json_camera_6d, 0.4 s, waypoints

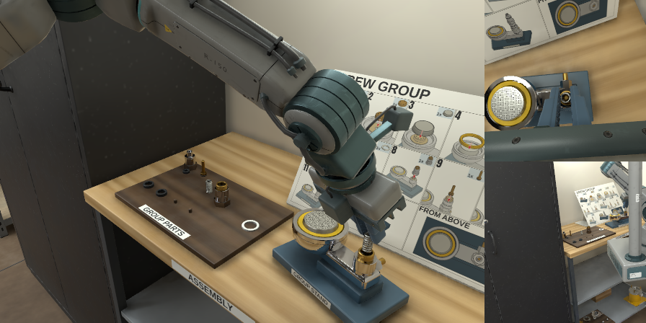R 180 95 553, 42 66 63, 54 38 -75, 13. Camera 468, 0 -89 -45
{"arm": {"position": [0.180, 0.095, 0.553], "rotation": [0.733, -0.652, 0.193, 0.536, 0.381, -0.753], "gripper": 0.013}}

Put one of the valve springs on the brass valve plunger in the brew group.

{"arm": {"position": [0.181, 0.114, 0.562], "rotation": [0.728, -0.658, 0.196, 0.543, 0.377, -0.750], "gripper": 0.000}}
